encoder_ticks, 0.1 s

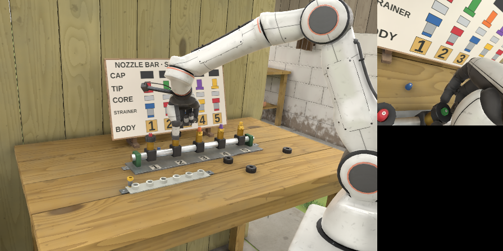R joints 1 17 100 -61 61 69, 665 -120 89, -1 -3 -100, 47 -88 3, 21, tips 24 36 154, 24 96 156, 9 61 102, -13 58 89, -31 56 80. Torso joints 426. Base. Camera 77 825 467, 48 -83 -29, -86 -51 5
2054,2245,3189,1355,2741,2838,21,24,36,154,24,96,156,9,61,102,-13,58,89,-31,56,80,426,0,0,2048

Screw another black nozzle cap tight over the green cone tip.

2099,2188,3265,1447,2530,2685,21,23,37,154,24,96,155,9,62,104,-14,58,92,-31,56,82,426,0,0,2048
